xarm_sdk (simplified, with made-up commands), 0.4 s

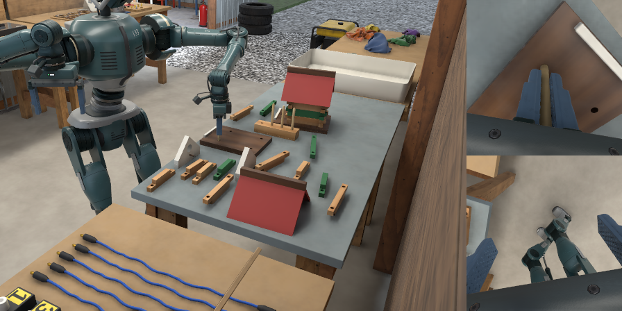R 366 -365 280, 1 0 -100, -66 -75 -1, 110. L 421 206 60, 1 1 -100, -74 68 0, 9. Base. Camera 1476 -838 736, -60 65 -47, 72 70 4
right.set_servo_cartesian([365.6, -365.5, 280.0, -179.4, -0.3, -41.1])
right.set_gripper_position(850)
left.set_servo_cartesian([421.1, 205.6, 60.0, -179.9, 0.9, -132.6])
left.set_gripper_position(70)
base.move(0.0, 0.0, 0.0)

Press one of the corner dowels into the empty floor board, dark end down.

right.set_servo_cartesian([366.4, -365.2, 280.4, -179.4, -0.3, -41.1])
left.set_servo_cartesian([421.1, 205.6, 59.0, -179.9, 0.9, -132.6])
left.set_gripper_position(217)
